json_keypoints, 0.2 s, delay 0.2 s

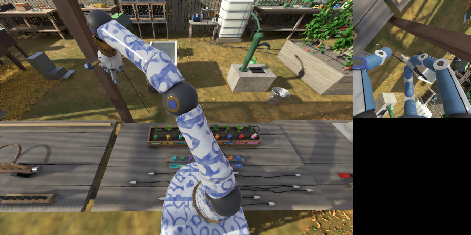R 561 459 512, 42 35 -84, 82 24 51, 35, tips 0 -52 146, 12 -2 142, -12 -3 142. Base. Head 0 51. Camera 20 151 825, 62 0 -78, 0 -100 0
{"arm": {"points": [510.8, 417.0, 612.5, 538.4, 452.8, 498.0, 583.4, 466.2, 526.2], "thumb": [0.0, -52.2, 146.4], "index": [11.9, -2.2, 141.8], "middle": [-11.5, -2.8, 141.7]}, "base": [0.0, 0.0, 0.000], "head": [-0.005, 0.893]}

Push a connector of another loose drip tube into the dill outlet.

{"arm": {"points": [507.9, 417.1, 613.7, 542.0, 454.8, 503.1, 574.6, 464.4, 523.7], "thumb": [0.0, -51.9, 146.2], "index": [-8.2, -3.6, 129.7], "middle": [8.4, -3.9, 130.3]}, "base": [-77.4, 1.1, -0.001], "head": [-0.004, 0.893]}
